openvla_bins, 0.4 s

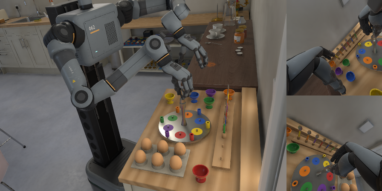R 163 -14 936, 16 85 50, 78 20 -60, 14, tips 12 31 123, 25 59 124, 6 64 126, -14 63 121. L 227 -150 1082, 14 85 50, -81 -19 56, 96, tips 17 13 122, 29 -106 123, 6 -107 125, -18 -107 121. Base. Camera 655, -14 -85 -50

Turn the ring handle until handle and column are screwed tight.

128 128 128 128 128 128 238 128 95 127 131 158 128 128 163 128 129 110 91 128 128 128 128 128 128 255 128 128 128 128 128 128 128 128 128 128 128 128 128 128 128
